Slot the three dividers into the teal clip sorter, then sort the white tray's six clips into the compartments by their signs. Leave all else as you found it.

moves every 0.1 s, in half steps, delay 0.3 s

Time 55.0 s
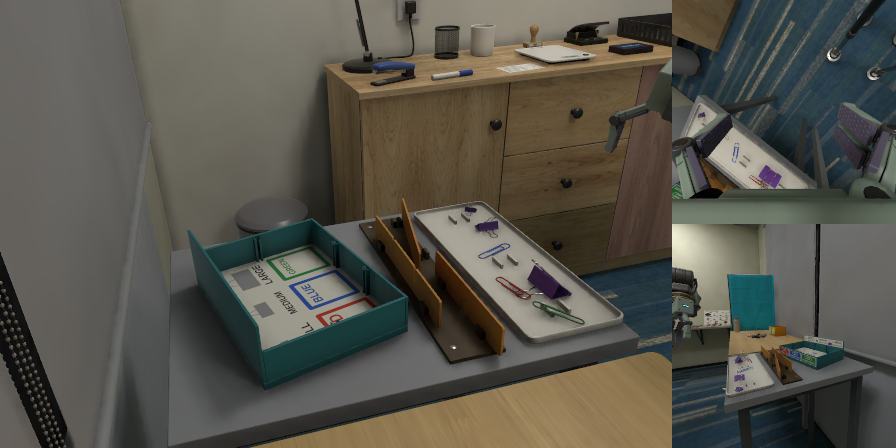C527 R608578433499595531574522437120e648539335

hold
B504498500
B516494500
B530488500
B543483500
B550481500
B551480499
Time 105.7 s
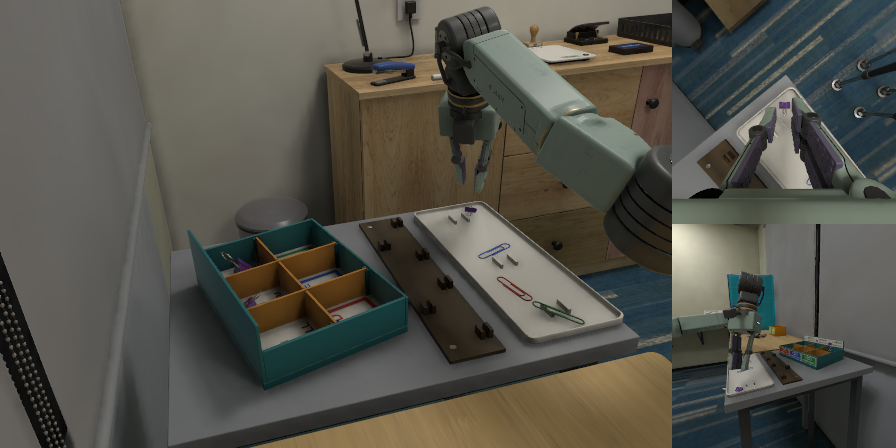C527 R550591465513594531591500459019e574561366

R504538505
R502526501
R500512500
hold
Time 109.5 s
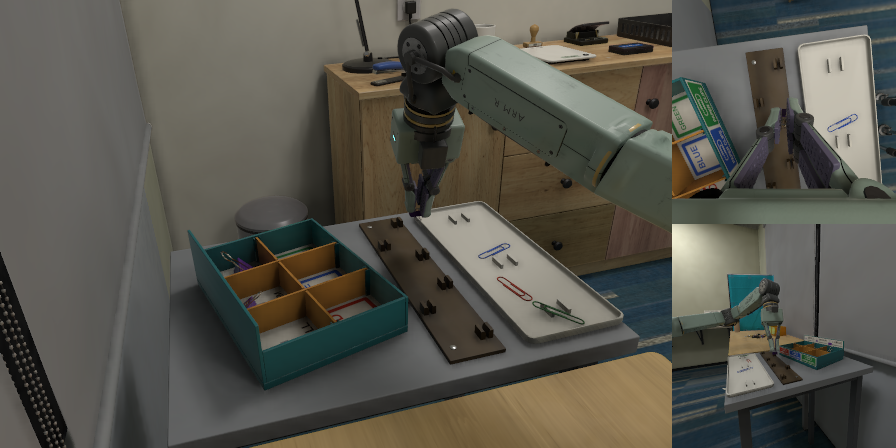C527 R522587433495594534599499515006e586559352

R427500414500458500500
R428500417499458502500
R426498416499458502500
R426500416497460501500
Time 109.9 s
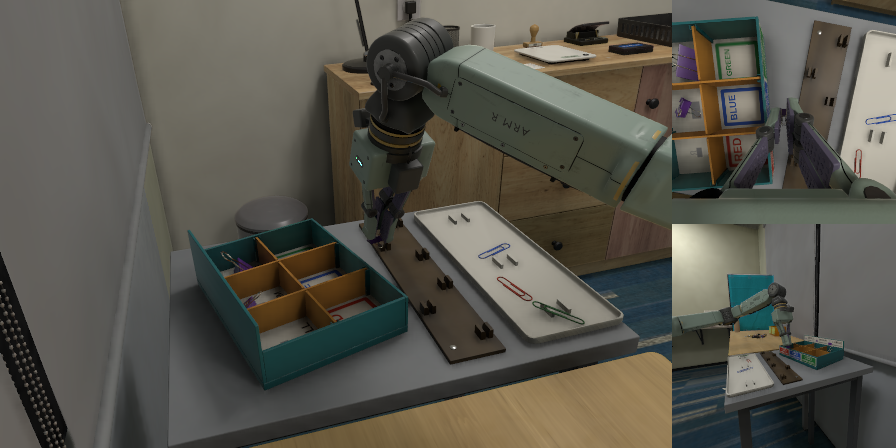C527 R508587416486594531591500542006e588557350

R426506416497460501500
R433518424499462502500
R443534435499468502500
R462548458499478502500
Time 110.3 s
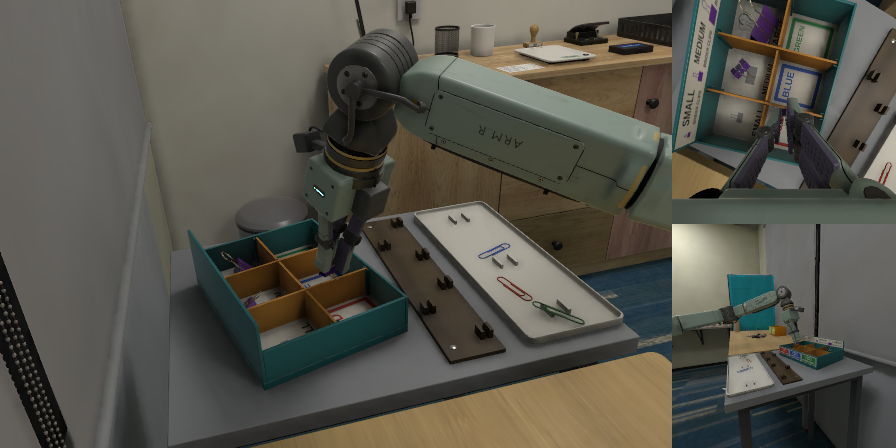C527 R490587395477594525571499570006e587555352

R482556483499490502500
R495548497499496502500
R499532502
hold
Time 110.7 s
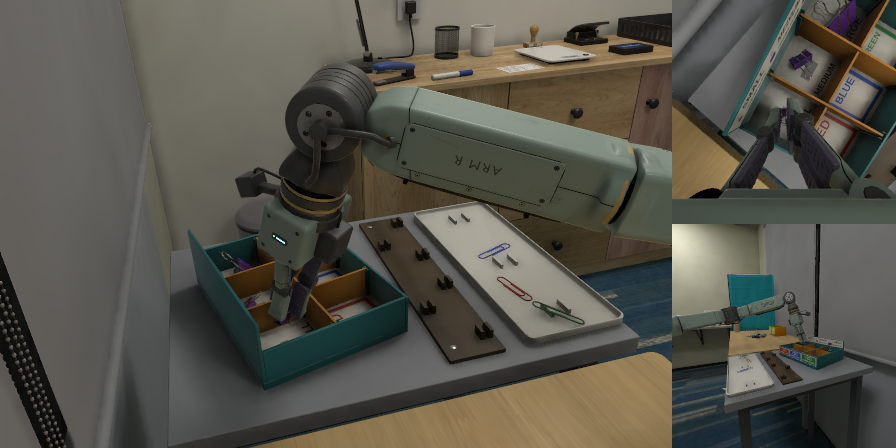C527 R479594380472594519553499585006e583556355

R499504502
hold
hold
R500500500500500500510
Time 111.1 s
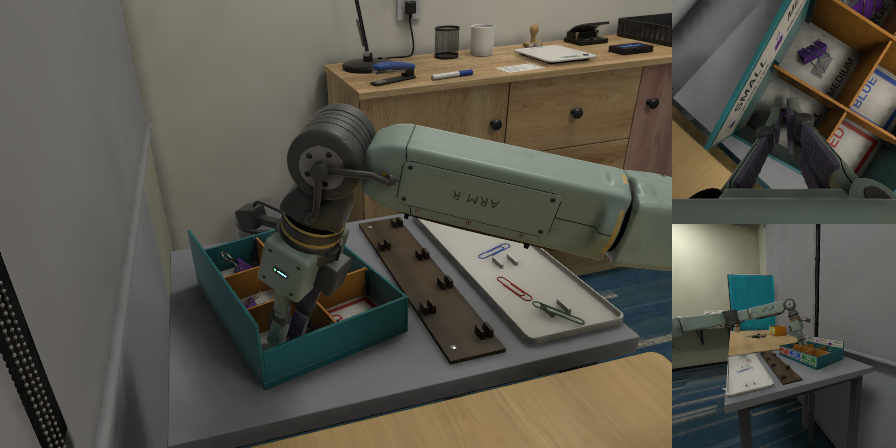C527 R478601380471594518551500586006e583560354

R500500500500500500508
hold
hold
R500496500
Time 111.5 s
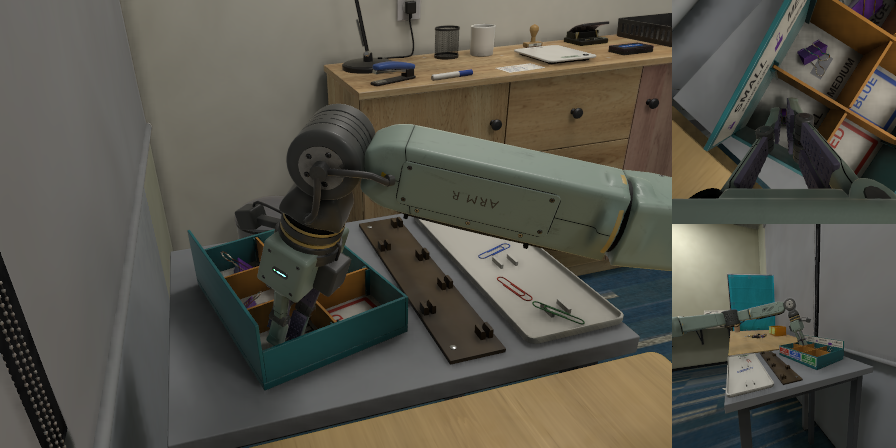C527 R478601380471594518551500586008e583560354

R500482500
R505462503
R525444517500492500500
R548438532499480502500
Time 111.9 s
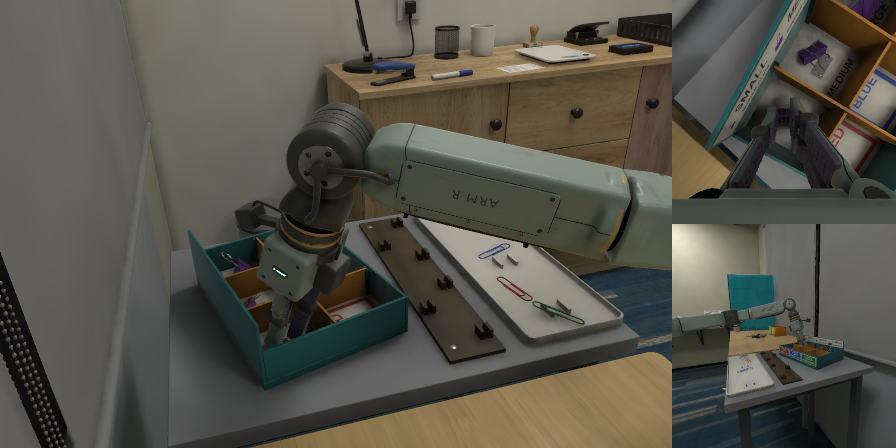C527 R478600380471594518551500586015e583560354

R570454547501472503500e547480458
R583478557503466502500e550484457
R590496561503464502500e546482464
R590500561501464503500
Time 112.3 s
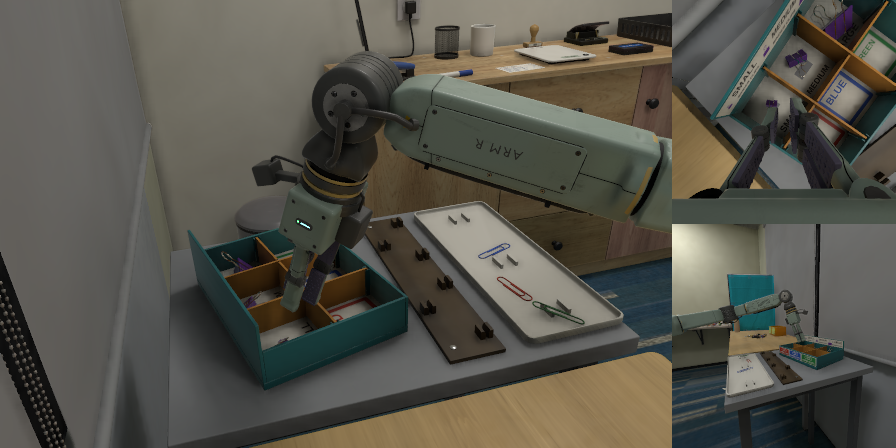C527 R485589385468594514543501590015e587554351

R593500563501464503500
R593498563502464501500
R590498561502464501500
R590500563502464501500
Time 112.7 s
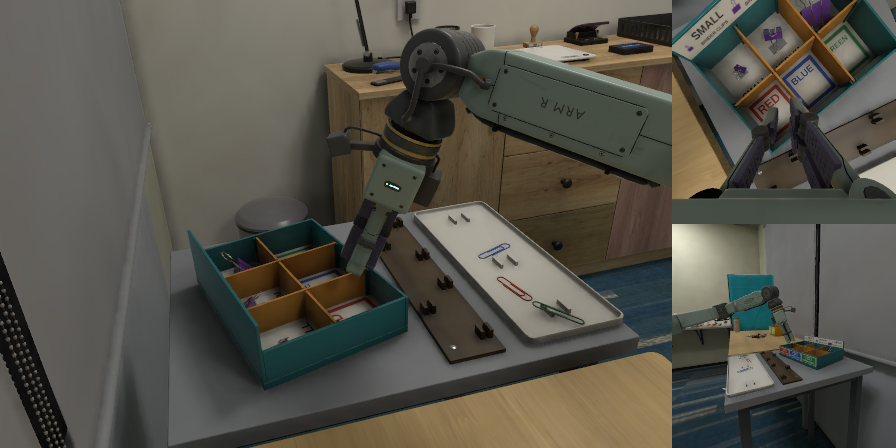C527 R504587398462592506517501599015e598550343

R593500563502462501500
R593500563502462501500
R591500562499464502500e474476529
R590498563499464502500e456492537
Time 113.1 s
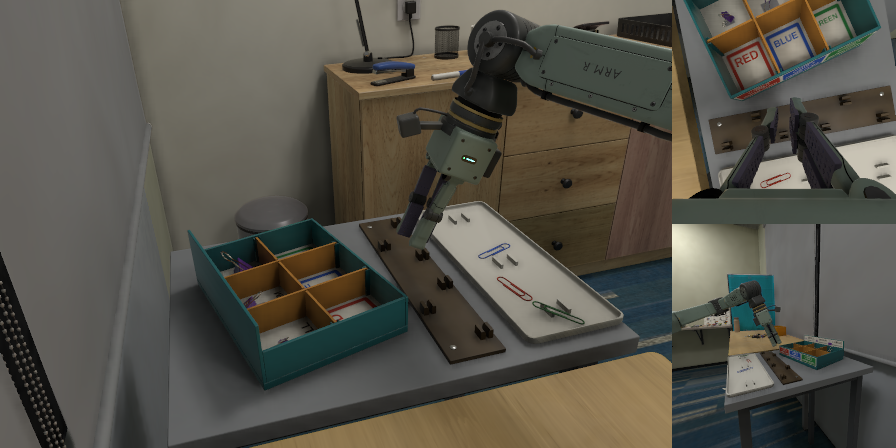C527 R524587412460592496490500600015e603542343

R592498564500462500500e454480548
R590500561500464500500e461460556
R581504556499468502500e464454562
R566512545497472501500e457478558
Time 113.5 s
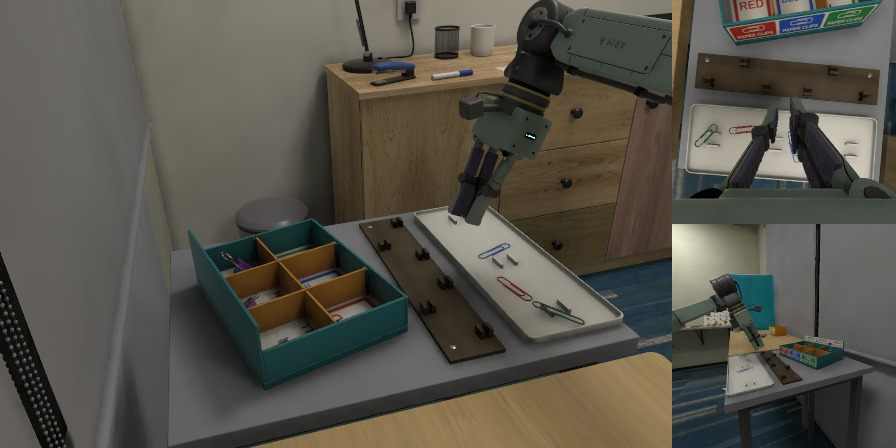C527 R544587425460590485463500593015e598536348

R538520526498484499500e461510535
R512522511501494498500e472528512
R502514501e487522499
R500506500
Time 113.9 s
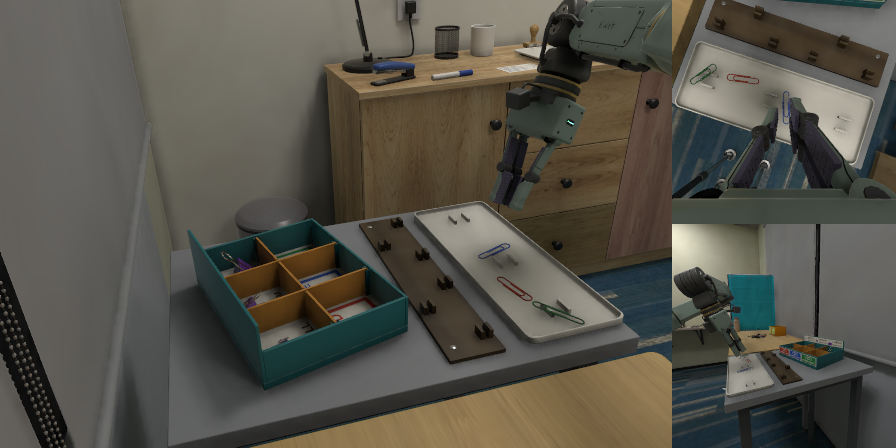C527 R559588436463589475444500583015e590529361

hold
hold
hold
R493514496500500500496
R486530492
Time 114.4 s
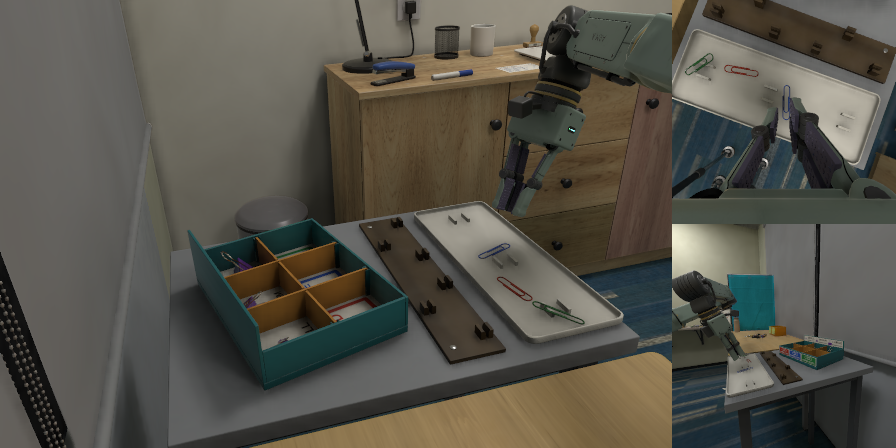C527 R560591437464590475442500582015e586533362

R482544487
R482550487
R488544493
R497528498
